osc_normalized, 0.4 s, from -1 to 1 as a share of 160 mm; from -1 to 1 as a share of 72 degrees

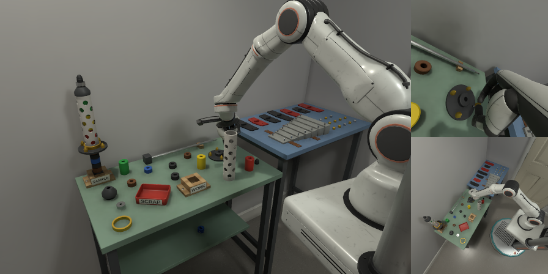R 754 43 763, -6 -21 -98, 95 -31 0, 0, tips 24 52 155, 26 79 157, 9 64 89, -14 61 80, -31 59 72. Base. Camera -230 553 1330, 84 -34 -42, -38 -93 0

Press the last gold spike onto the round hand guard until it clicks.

[0.031, -0.062, -0.071, 0.002, 0.000, -0.008, 0.99, 0.000, 0.000, 0.000, 0.000, 0.000, 0.000, 0.000, 0.000, 0.000, 0.000, 0.000, 0.000, 0.000, 0.000, 0.000, 0.000, 0.000, 0.000]
